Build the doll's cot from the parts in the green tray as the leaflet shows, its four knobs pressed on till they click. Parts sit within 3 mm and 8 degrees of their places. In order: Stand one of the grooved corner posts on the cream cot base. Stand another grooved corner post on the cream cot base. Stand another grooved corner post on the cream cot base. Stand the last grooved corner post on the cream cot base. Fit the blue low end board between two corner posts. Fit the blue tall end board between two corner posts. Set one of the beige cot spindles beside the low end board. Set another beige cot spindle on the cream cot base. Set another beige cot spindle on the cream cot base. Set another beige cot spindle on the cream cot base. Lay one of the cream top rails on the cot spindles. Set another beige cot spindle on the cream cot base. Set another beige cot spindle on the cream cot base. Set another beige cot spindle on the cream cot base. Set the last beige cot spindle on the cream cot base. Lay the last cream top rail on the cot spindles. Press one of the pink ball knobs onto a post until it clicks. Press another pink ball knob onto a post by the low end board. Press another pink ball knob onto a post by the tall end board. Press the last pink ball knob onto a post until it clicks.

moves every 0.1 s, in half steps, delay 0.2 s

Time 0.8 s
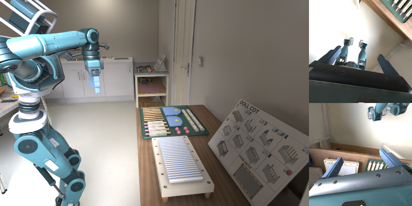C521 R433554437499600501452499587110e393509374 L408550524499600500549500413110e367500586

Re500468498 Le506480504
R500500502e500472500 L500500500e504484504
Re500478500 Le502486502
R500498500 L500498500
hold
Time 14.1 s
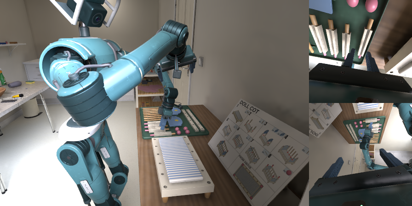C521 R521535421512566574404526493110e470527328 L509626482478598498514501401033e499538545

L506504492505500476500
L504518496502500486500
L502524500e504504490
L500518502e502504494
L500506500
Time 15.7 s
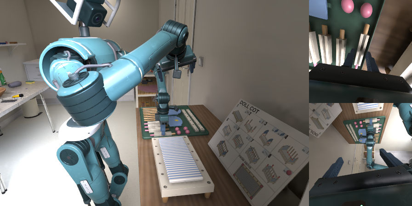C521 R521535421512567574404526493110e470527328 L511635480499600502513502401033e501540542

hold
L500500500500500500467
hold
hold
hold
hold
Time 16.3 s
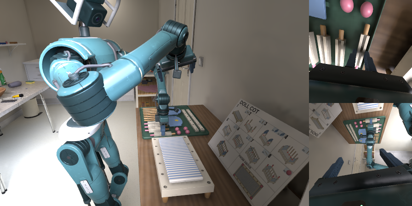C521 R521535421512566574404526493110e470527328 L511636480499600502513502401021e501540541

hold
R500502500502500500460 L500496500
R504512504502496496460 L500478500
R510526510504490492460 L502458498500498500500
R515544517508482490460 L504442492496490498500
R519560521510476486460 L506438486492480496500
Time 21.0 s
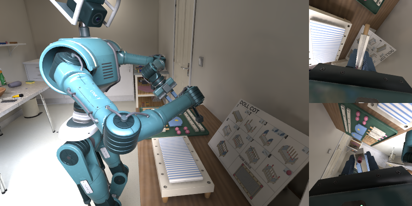C521 R531576444495548588426557465036e481554344 L530579452565575489573443538021e505537532

hold
hold
hold
R500498500
hold
L500500500500500500517
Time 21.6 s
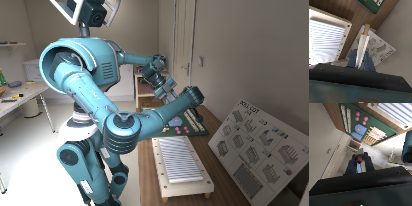C521 R531576444495548587426557465021e481554344 L530578452565575489573443538021e505538532

hold
hold
hold
R500500498 L498498500
R502502488496496496500 L488484502
R505506476490492492500 L474470505500502500500
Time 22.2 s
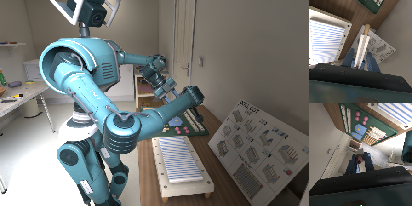C521 R531576444496548587426557465021e481554344 L530579452565575489573443538038e505538532

R507510460482488487500 L466472511502510504500
R512512448479484485500 L465486519504518506495
R514512440475482481500 L475508523506526510500
R514514436473482481500 L485528523508534512500
R514512436473482481500 L489538524508536512500
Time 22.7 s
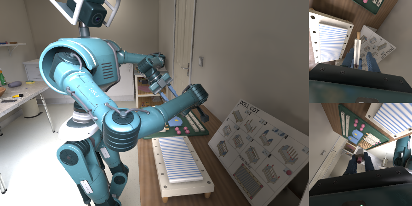C521 R533578435492560580436559450021e481549343 L522574455561577484578444530033e504535538

R514512436473480481500 L487540526508536512500
R516512435473480479500 L487538526508538512500
R516512437473482479500 L489538526506538512500
R516512437473482481500 L489538526506536512500
R516512437473482481500 L489536528508536512500
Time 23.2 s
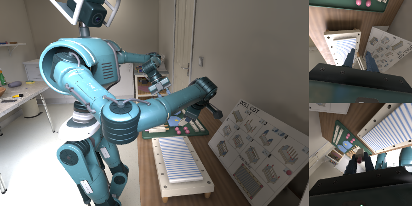C521 R536581420493577563456554428021e481544340 L519582461546584473588452501033e497535550

R518510435475482481500 L487536528508536512500
R516512435475480481500 L487536528507536514500
R518510435473480479500 L487538528507538514500
R518510435473482479500 L489538528508538512500
R518508437473482481500 L487536530508538512500e490494512
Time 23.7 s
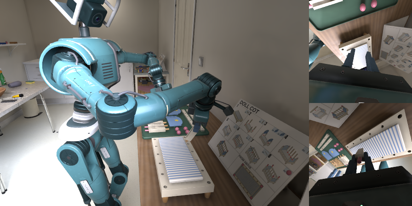C521 R541585403499591542478540411021e480540338 L516592468525591466588464469033e490535560

R518508437473482481500 L487536530508536512500
R518508437473482479500 L489536530508536512500
R518510437475482481500 L487538530508538512500
R518512439475482481500 L487536530508538512500
R516518447479484483500 L487536532508536512500
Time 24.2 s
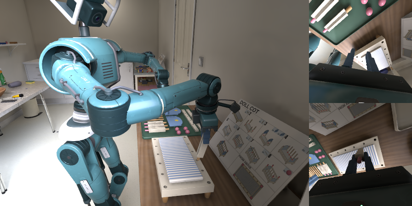C521 R546588384514598516502516401021e476536334 L512603476500595468573478436033e487535562

R509528468486490490500 L487536532508536512500
R504532488 L489536532508538512500
R500522498 L489536532508538512500
R500508500500500500500 L489534532508536512500
L489534534508536512500
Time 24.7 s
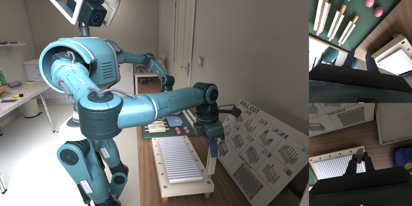C521 R548594375522597505513502401021e474537332 L509613485480595478549490413033e488538560

L489536534508536512500
L491542532508534512500
L491546528506530510500
L495544518504520506500
L498538506e509514484
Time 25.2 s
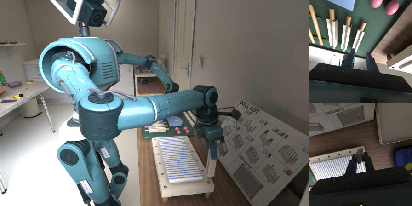C521 R548594375522597505513502401021e474537332 L506622492465593491522499402033e491541557

L500522500e504502494
hold
L500500500
hold
hold
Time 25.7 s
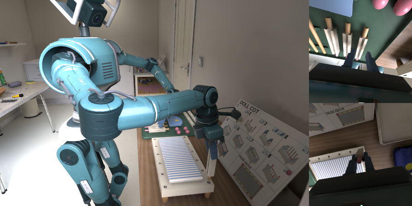C521 R548594375522597505513502401021e474538332 L506629495462592496513501401033e492544554

R500508500 L500512500
R500516500500502498500 L500524500
R500520500 L500530502500500498500
R500518498 L500528502
R500520500 L500524500
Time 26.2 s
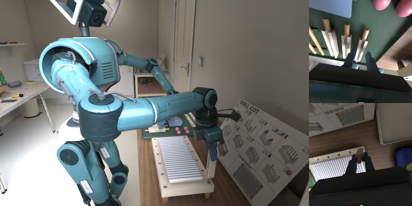C521 R548596375523597505512502401021e474538332 L505633495462592496514501401033e492545553

R500524500 L500520498
R500526500
R500524500
R500514500 L500500502
R500506500
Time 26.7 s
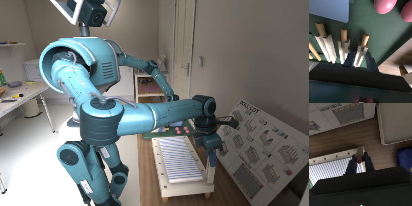C521 R548603374523597505512502401021e473541333 L505638495462593496513501401033e492548552

L500500500500500500467
hold
hold
hold
hold
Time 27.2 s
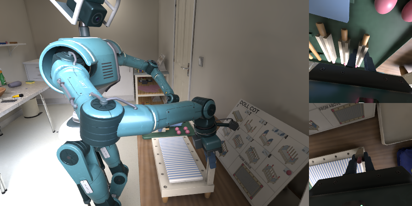C521 R548603374523597505512502401021e473541333 L505638495462593496513501401021e492548552

hold
R500502500500500500515
hold
hold
hold
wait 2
